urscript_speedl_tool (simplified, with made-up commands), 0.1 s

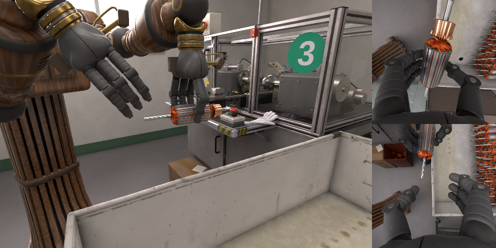R -113 69 393, 50 83 26, 49 -1 -87, 62, tips 0 -41 145, 23 39 147, 0 39 147, -23 39 147. L 9 123 477, -1 100 0, 45 0 -89, 41, tips 0 29 144, 23 -27 146, 0 -30 147, -23 -33 147. Camera 1198, -1 30 95, 100 3 0

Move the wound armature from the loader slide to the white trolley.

right: speedl(in_tool([0.012, -0.005, -0.001, -0.02, 0.00, 0.12]), a=5)
right: rq_move(130)
right: set_thumb([0.000, 0.000, 0.000])
right: set_index([0.000, 0.000, 0.000])
right: set_middle([0.000, 0.000, 0.000])
right: set_ring([0.000, 0.000, 0.000])
left: speedl(in_tool([-0.050, 0.020, -0.005, 0.00, 0.00, 0.00]), a=5)
left: rq_move(204)
left: set_thumb([0.000, 0.000, 0.000])
left: set_index([0.000, 0.000, 0.000])
left: set_middle([0.000, 0.000, 0.000])
left: set_ring([0.000, 0.000, 0.000])
